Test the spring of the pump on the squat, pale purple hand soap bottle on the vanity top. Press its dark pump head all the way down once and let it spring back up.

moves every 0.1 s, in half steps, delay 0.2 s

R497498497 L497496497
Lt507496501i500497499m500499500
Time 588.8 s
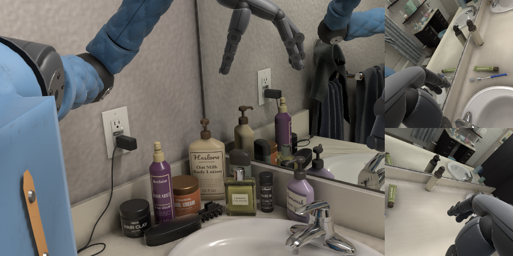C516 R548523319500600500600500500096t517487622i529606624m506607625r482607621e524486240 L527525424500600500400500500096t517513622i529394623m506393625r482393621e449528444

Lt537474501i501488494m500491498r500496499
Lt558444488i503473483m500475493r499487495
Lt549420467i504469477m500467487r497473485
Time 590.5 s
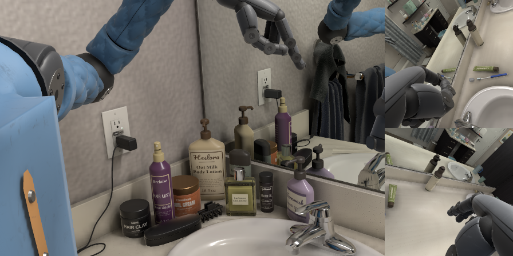C516 R548524319500600500600500500096t517487622i529606624m506607625r482607621e524486240 L527525424500600500400500500000t537421595i529392623m506460566r487462560e449528444

L513520562499482507500
L518530580497478509500
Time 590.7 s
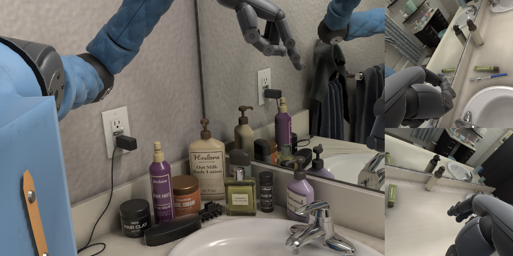C516 R548524319500600500600500500096t517487622i529606624m506607625r482607621e524486240 L528526425499600499400499498000t536423596i529393623m506459565r487462560e449528444

L521538586497476511500
L521542586497474511500
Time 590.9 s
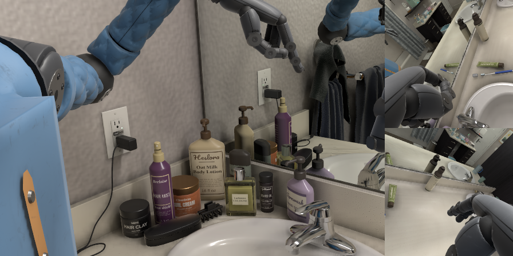C516 R548524319500600500600500500096t517487622i529606624m506607625r482607621e524486240 L529528431497600499400497492000t535423595i529393623m506459564r487462560e449528444

L522546584497474511500
L521552583497474511500
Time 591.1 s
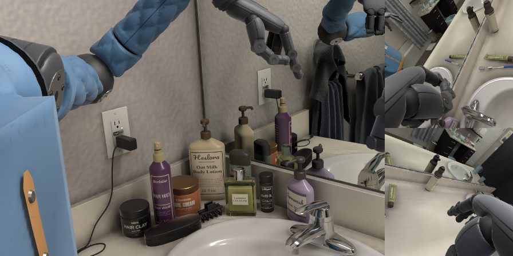C516 R548524319500600500600500500096t517487622i529606624m506607625r482607621e524486240 L531532441493600496402492484000t535423595i529393623m506459564r487462560e449528444

L522558579497474511500
L522564573499474510500
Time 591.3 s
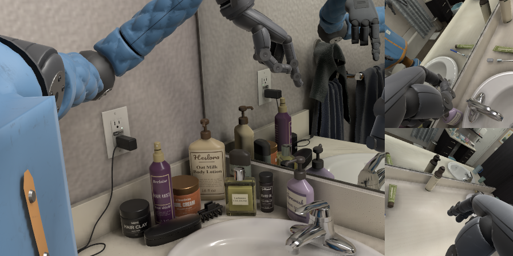C516 R548524319500600500600500500096t517487622i529606624m506607625r482607621e524486240 L534538450488599494404487474000t535423595i529393623m506459564r487462560e450526444

L522570567499474510500
L520576563496474510500
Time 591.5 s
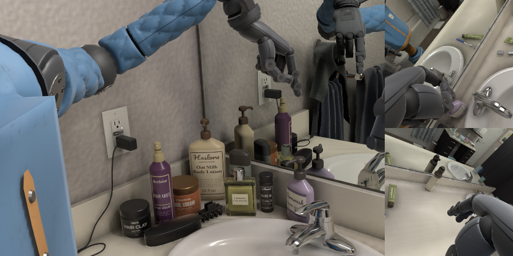C516 R548524319500600500600500500096t517487622i529606624m506607625r482607621e524486240 L536544459484598491408482465000t535423595i529393623m506459564r487462560e451523445

L520578557497474509500
L518576548499476507500e551452493
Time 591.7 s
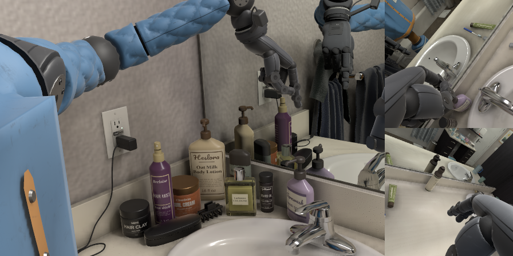C516 R548524319500600500600500500096t517487622i529606624m506607625r482607621e524486240 L539552467481597488413478457000t535423595i529393623m506459564r487462560e453519445

L515566534499480507500e553464487
L510552521499484504500
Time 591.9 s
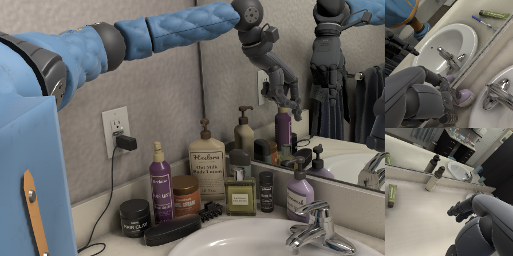C516 R548524319500600500600500500096t517487622i529606624m506607625r482607621e524486240 L541561474478596484418473449000t535423595i529393623m506459564r487462560e457513444

L506530511501490501500
L500510503
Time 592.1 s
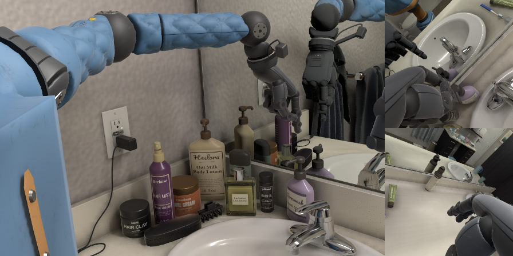C516 R548524319500600500600500500096t517487622i529606624m506607625r482607621e524486240 L543569478476595481424470443000t535423595i529393623m506459564r487462560e463509443

hold
hold
